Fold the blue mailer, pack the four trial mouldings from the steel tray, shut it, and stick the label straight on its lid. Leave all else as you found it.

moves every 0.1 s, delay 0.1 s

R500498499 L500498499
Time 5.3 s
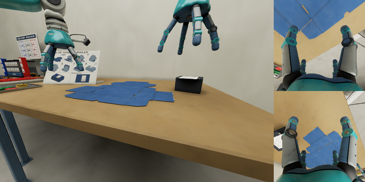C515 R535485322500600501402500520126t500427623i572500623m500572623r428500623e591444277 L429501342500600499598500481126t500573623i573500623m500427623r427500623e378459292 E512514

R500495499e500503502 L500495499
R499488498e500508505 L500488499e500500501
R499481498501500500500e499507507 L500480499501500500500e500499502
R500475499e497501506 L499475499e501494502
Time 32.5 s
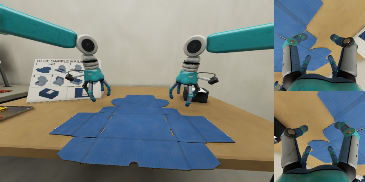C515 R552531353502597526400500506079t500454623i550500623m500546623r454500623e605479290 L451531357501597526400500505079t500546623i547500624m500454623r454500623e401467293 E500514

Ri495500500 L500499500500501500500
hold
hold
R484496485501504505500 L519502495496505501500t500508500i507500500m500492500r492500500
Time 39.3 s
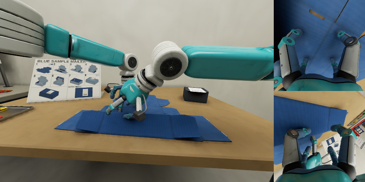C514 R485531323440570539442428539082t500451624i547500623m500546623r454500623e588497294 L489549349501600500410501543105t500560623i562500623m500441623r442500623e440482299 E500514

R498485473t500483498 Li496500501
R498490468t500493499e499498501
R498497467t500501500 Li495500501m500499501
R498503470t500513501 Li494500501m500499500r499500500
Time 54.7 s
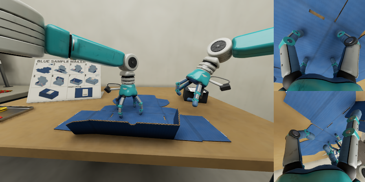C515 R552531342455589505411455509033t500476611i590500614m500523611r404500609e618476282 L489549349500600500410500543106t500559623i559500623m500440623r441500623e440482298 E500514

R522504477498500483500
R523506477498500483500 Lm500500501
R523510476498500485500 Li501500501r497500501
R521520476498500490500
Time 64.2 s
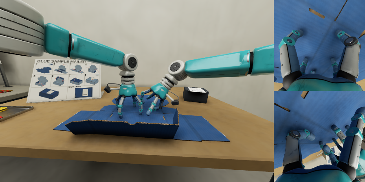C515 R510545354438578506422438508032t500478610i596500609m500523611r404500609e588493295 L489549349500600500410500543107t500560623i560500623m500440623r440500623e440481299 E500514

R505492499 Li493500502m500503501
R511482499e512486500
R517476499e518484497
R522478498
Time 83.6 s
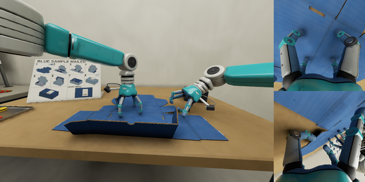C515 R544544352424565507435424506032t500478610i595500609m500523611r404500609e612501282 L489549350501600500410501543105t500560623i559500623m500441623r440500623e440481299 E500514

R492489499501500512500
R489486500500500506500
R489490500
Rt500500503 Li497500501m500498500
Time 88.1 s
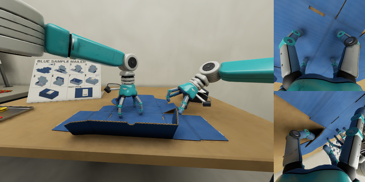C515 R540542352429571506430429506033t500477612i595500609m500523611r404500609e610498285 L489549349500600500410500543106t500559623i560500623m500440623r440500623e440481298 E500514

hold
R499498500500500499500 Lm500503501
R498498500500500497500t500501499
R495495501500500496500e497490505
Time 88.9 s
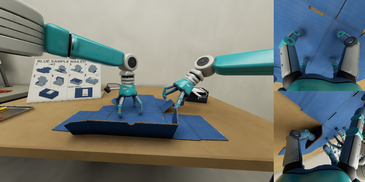C515 R533536353436577506423436506032t500477611i595500609m500523611r404500609e606492288 L489549349500600500410500543106t500559623i560500623m500440623r440500623e440481298 E500514

R478490502499500497500
R475492502
R473496502500499499500
R472502502
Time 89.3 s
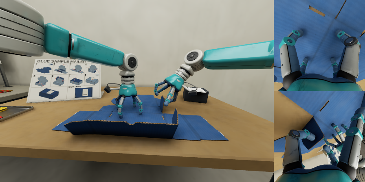C515 R522534354438579505422438506033t500477611i595500609m500523611r404500609e599490292 L489549349500600500410500543106t500559623i560500623m500440623r440500623e440481298 E500514

R472508503e478502508
R474513502t500500501
R477516502
R482519501 Lm500504501
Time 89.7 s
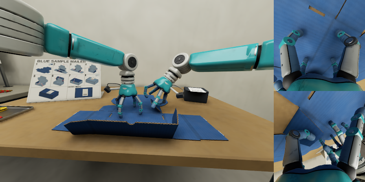C515 R512539354438579504422438506033t500477611i595500609m500523611r404500609e590492295 L489549349500600500410500543106t500559623i560500623m500440623r440500623e440481298 E500514

R488518501
R494514501
R497507500
R500501499 Lr501500501
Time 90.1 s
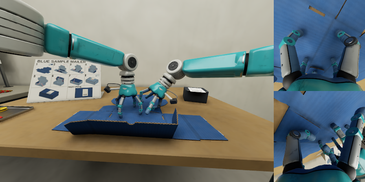C514 R509544355439579505421439506031t500479610i595500609m500523611r404500609e586494296 L489549350500600500410500543106t500559623i560500623m500440623r440500623e440482299 E500514

R505491499500500501500t500497502
R512482499
R521477499
R525481498e523490494
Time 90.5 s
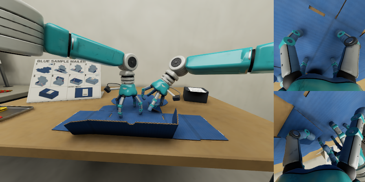C515 R516537354438579505422438506034t500476612i595500609m500523611r404500609e591492295 L489549349500600500410500543106t500559623i560500623m500440623r440500624e440481299 E500514

R528487498e523492493 Lr501500500
R529494498t500501500e522496492
R530501497e521500491
R534498496
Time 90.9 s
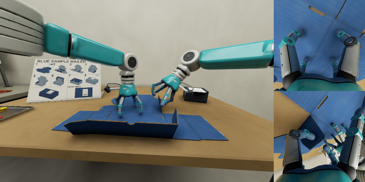C515 R528535353438579505422438506033t500477612i595500609m500523611r404500609e601490291 L489549349501600500410501543106t500559623i560500623m500440623r440500623e440481298 E500514

R540487494
R541484489499500496500
R537489484499500490500
R530496480499500485500
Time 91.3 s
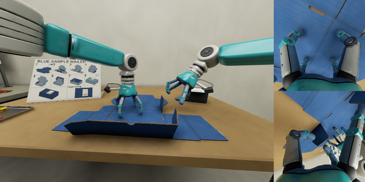C515 R543531349444583505418444507033t500477612i595500609m500523611r404500609e613485285 L489549349501600500410501543106t500559623i560500623m500440623r440500623e440481298 E500514

R525501479498500482500 Li495500501
R522503480498499482500e509480494
R521503480498499482500
R522504479498500482500
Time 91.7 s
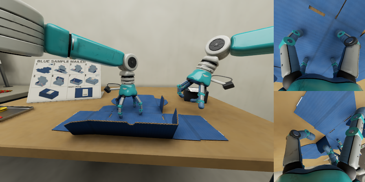C515 R554532340467594503406467507033t500477612i595500609m500523611r404500609e618477282 L489549349501600500410501543106t500559623i560500623m500440623r440500623e440481298 E500514

R523506478498500482500 Lr501500500
R522514477498500485500
R520527476499500491500
R515532480499500496500
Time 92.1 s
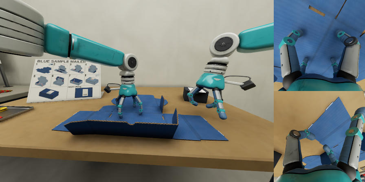C515 R564539330488599501401487508033t500477612i595500609m500523611r404500609e622475279 L489549349501600500410501543106t500559623i560500623m500440623r440500623e440482298 E500514

R508528488
R501521496
R499516499
R499510501
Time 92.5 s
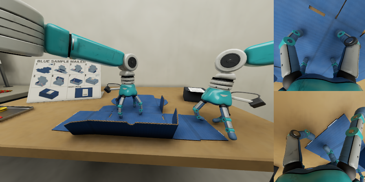C515 R566550327489599501401489508033t500477612i595500609m500523611r404500609e623480278 L489549349501600500410501543106t500559623i560500623m500441623r440500623e440481298 E500514

R499506500
R498503500
R496502500t500499500
R494501500 Lr501500501
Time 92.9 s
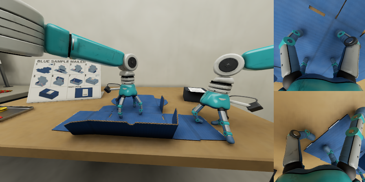C515 R565551327489599501401489508032t500478610i595500609m500523611r404500609e622481279 L489549349501600500410501543106t500559623i560500623m500441623r440500623e440482298 E500514

R493501500
R494501500500500500500 Lm500503500
hold
hold
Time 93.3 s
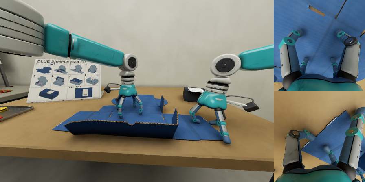C515 R563551327489599501401489508033t500477610i595500609m500523611r404500609e621481280 L489549349500600500410500543105t500559623i560500623m500441623r440500623e440482299 E500514

Rt500499502
hold
R498500500
R498501499e499497501
R498500498500500505500t500499502 Lm500502501r502500500
R498498498501500512500
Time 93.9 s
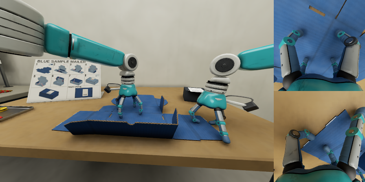C515 R563551327489599501401489508033t500476611i595500609m500523611r404500609e621480279 L489549349500600500410500543105t500559623i560500623m500441623r440500623e440481298 E500514

R499497499501500518500
R500496499501500520500
R500496499502500521500t500501501
R500496499502500521500t500502500 Lr502500501
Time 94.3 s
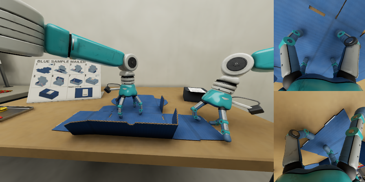C515 R563549327465594503407465508035t500475613i595500609m500523611r404500609e629483272 L489549349500600500410501543105t500560623i560500623m500441623r440500623e440482298 E500514

R500496499501500521500
R499496499501500521500t500503499 Lm500501501
R498493499501500518500
R496490500501500512500t500503499
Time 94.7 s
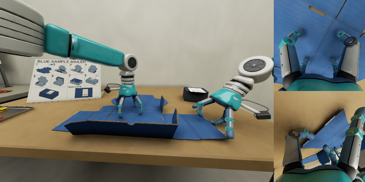C514 R563545327439579505421439507035t500475612i595500609m500523611r404500609e633487265 L489549349501600500410501543105t500560623i559500623m500441623r440500623e439482299 E500514

R493486500500500507500
R490482501t500504499
R489485501
Rt500504499
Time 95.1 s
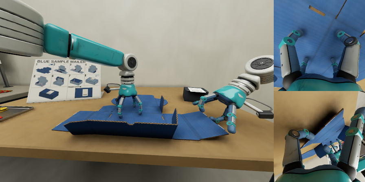C514 R562540327435576505424435507034t500476611i595500609m500523611r404500609e634486264 L489549350501600500410501543105t500560623i559500623m500441623r440500623e439482299 E500514

R494497500t500504500
R495499500
Lm500500501
R495499500
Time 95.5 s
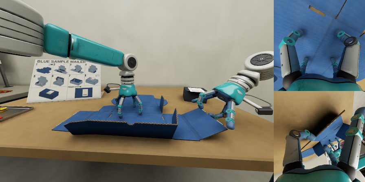C515 R561539327435576505424435507031t500479610i595500609m500523611r404500609e634486264 L489549349501600500410501543105t500560623i560500623m500441623r440500623e439482299 E500514

R491494501500500499500t500501502
R487488501500499496500t500500502e495489509 Lm500499500
R483486502500499494500 Lr502500500
R483489502499500493500t500499503
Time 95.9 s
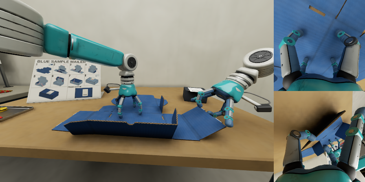C514 R559536327438579505422438506031t500479610i595500609m500523611r404500609e632482267 L489549350501600500410501543105t500560623i559500623m500441624r440500623e439481299 E500514

R495504500t500498503
R509520499500499498500
R516529498500499495500t500496505 Lm500499500
R514529498499499491500t500495506
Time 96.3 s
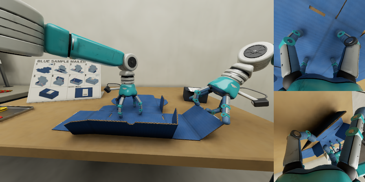C514 R561540327446584505416445507032t500478610i595500609m500523611r404500609e632483267 L489549350501600500410501543105t500560623i559500623m500441623r440500623e439481299 E500514

R507518499499500493500
R503506500t500499501 Lm500498500
R502500500500500499500t500501498
Rt500501497
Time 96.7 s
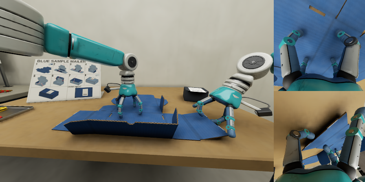C515 R564545327451587504413451507035t500475614i595500609m500523611r404500609e632484268 L489549349501600500410501543105t500560623i559500623m500441623r440500623e440481299 E500514

R500500500 Lr503500501
R498504499500500498500
R497509499500500497500
R494507500500500498500
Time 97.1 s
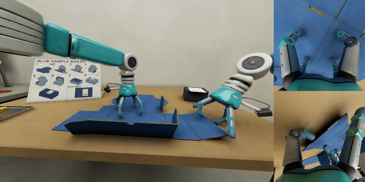C515 R563547327453588504412453507033t500477611i595500609m500523611r404500609e631484268 L489549349501600500410501543105t500560623i559500623m500441623r440500623e440481299 E500514

R491504500 Lm500497500
R484503501499500499500
R479501501499500498500e489500513
R481489501499500498500e490493512 Li496500501
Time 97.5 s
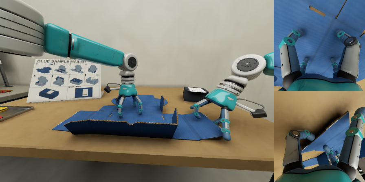C515 R558548327456590504410456508033t500477611i595500609m500523611r404500609e628484272 L489549349501600500410501543105t500560623i559500623m500441623r440500623e440481299 E500514

R487474501500500497500e493486509
R487463501500500496500e493481509 Lm500497499
R483459502499500496500t500501500e490480511
R477460503499500494500
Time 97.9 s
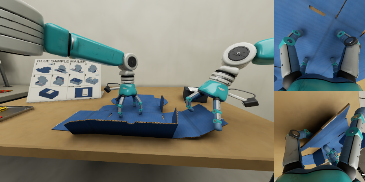C515 R551533327461592503408461508034t500476612i595500609m500523611r404500609e624476276 L489548349500600500410500543107t500560623i560500623m500439623r441500623e439481299 E500514

R472462503499500492500 Lm500499500
R466467503499499490500 Lm500502501
R461472504499500489500t500502499
R458479504499500488500
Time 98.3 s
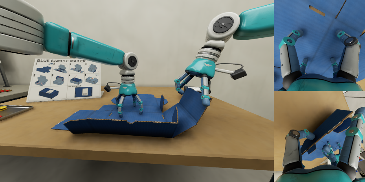C515 R538520329475597502404475508034t500476612i595500609m500523611r404500609e611468287 L489548349500600500410500543108t500559623i560500623m500438623r441500623e439481299 E500514

R458485504499500488500t500502499e450484524
R470491503500500492500t500502499e464489515 Lm500503501
Re486495505
R513503499500500499500 Li495500502m500504500r502500500
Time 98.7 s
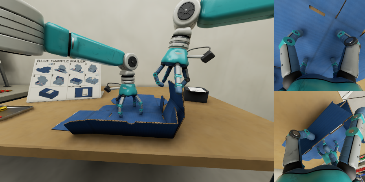C515 R526516330486599501401486509033t500477611i595500609m500523611r404500609e596464293 L489549349500600500410500543108t500559623i560500623m500439623r441500623e440481299 E500514

R533507497499500497500
R543512496499500496500
R543515496500500495500
R539512496500499495500 Lr502500501
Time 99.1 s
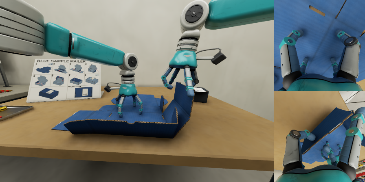C515 R542521328492600501401492509032t500478611i595500609m500523611r404500609e607466289 L489549349500600499410500543106t500559623i559500624m500440623r440500623e440481298 E500514

R535505497499499495500t500499500e519498488 Lm500503501
R528489498499500495500e512488490
R519474498500500496500 Li496500501
R510477499500500497500
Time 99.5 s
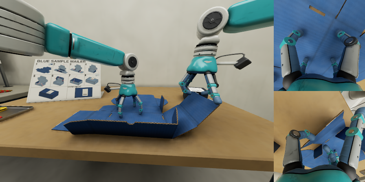C515 R553520327498600500400498508033t500477611i595500609m500523611r404500609e613462284 L489549349500600500410500543106t500560623i559500624m500441623r441500623e440481298 E500514

hold
R500498500
R500499500
Li496500501
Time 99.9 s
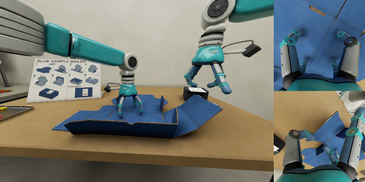C515 R555516327499600500400499508033t500477611i595500609m500523611r404500609e613461284 L489549349500600500410500543106t500560623i559500624m500441623r440500623e440481298 E500514

Rt500495505i499500501m500505504r503500502 Li496500501
Rt500481512i492500506m500519511r510500507 Li496500500
Rt500468513i483500511m500537513r517500511
Rt500461508i480500512m500543508r519500512 Lm500502501
Rt500471502i484500509r515500509
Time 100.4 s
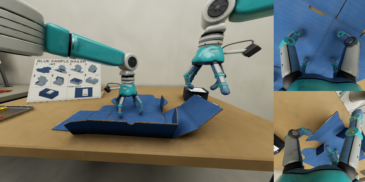C515 R555516327500600500400499508080t500454624i585500617m500547624r415500617e613461284 L489549349500600500410500543106t500560623i560500623m500441623r440500623e440481299 E500514

Rt500480498i491500504m500518498
Rr505500502
hold
R498499501t500502500i496500500m500498499r504500500 L500505499t500503500i499500501m500498500r499500501
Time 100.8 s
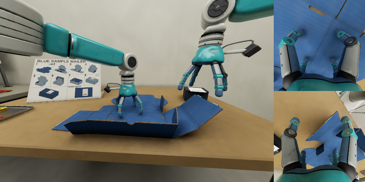C515 R555516327500600500400499508126t500428623i573500623m500572624r427500623e613461284 L489549349501600500410501543106t500560623i560500623m500441623r441500623e439481299 E500514

R486500505t500513500i488500500m500488500r512500500 L499500499t500504500i500500501r498500501
R472501510i488500500 L499491499i501500501m500497500
R463501513t500510499i489500499m500490499r510500499 L497472499500500500500m500497500r497500500
R462501512t500506499i489500499m500490499r510500499 L493454497500499499500i503500500
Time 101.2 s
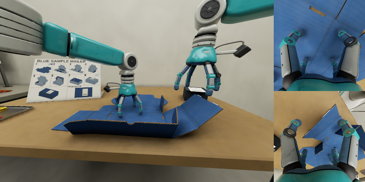C515 R547516330500600500400500508109t500439623i561500623m500562624r438500624e604462289 L488547349500600500410500543111t500563623i560500624m500439623r439500624e438478298 E500514

R463501511t500505500i488500500m500490500r511500500 L483454492499497494500
R463502511t500505500i494500500m500488500r512500500 L474465487497494488500t500499500e446483498
R463505512t500505500i494500500m500495500r505500500 L467477484496492484500e436490493
R464508511t500507500i495500500m500495500r505500500 L466484482496492483500
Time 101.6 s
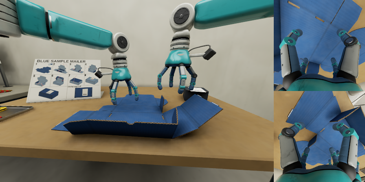C515 R531518335500600499400500508091t500446623i551500623m500550623r450500623e589464295 L481530345512599498408512537113t500563623i562500624m500437623r438500624e417471297 E500514

R469515508t500503500i498500500m500499500r501500500 L467487481496492483500
R474524505t500505500i486500499m500485498r515500498 L467488482496492484500
R480530503t500499500i499500500m500498500r501500500 L467488482496492484500
R484532502t500501500i498500500m500498500r501500500e483515503 L467488482496492483500
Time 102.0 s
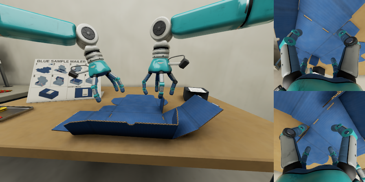C515 R518526339500600499400500508078t500451623i543500623m500542623r458500623e577470298 L467525338537593496410536524112t500563623i562500624m500437623r438500624e392473289 E500514

R488533500t500502500i505500501m500505501r494500501 L468489479496492483500
R491533499r497500500 L469490475497492483500
R495528499i502500500 L474494466497492483500e455504457
R498520499 L480499457496492484500e460502455
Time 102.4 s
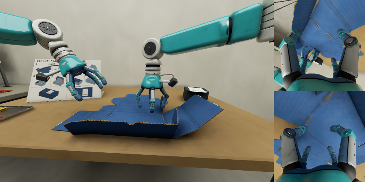C515 R513541339500600499400500508079t500453623i546500623m500545623r454500623e572477299 L454520328559581498420559511112t500563623i562500624m500437623r438500624e372476273 E500514

R500513500 L485503450496493485500e463501450
R500511499 L490506450497493485500e470501452
R500509499 L504515463497495488500
R501509498 L521527479497497492500
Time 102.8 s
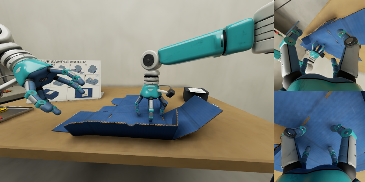C514 R513547340499600500400499508079t500453623i546500623m500546623r454500623e572481299 L450524307576564503436576499112t500563623i562500624m500437623r438500624e360477255 E500514

R501508500m500501500 L527526494499499496500
R501510500 L523521501
L514511503
Ri500500501r499500501
